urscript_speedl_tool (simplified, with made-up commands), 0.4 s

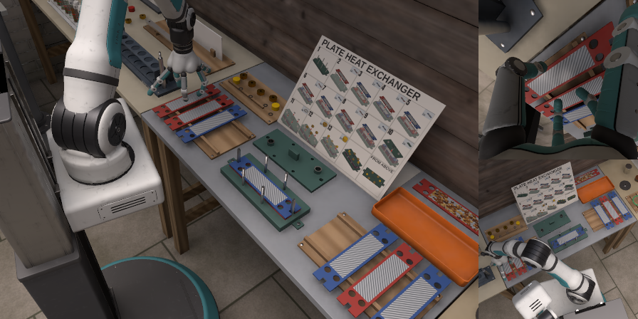R -158 820 1131, 0 100 0, 61 0 -79, 68, tips 0 -42 147, 111 -36 131, 25 34 147, -25 33 146, -113 -36 129. Base. Camera 886, 1 71 70, 100 -2 0

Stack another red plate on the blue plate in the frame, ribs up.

speedl(in_tool([-0.001, 0.002, 0.033, 0.00, 0.00, 0.00]), a=5)
rq_move(146)
set_thumb([0.000, 0.000, 0.000])
set_index([0.000, 0.000, 0.000])
set_middle([0.000, 0.000, 0.000])
set_ring([0.000, 0.000, 0.000])
set_little([0.000, 0.000, 0.000])
set_base([0.000, 0.000, 0.000])
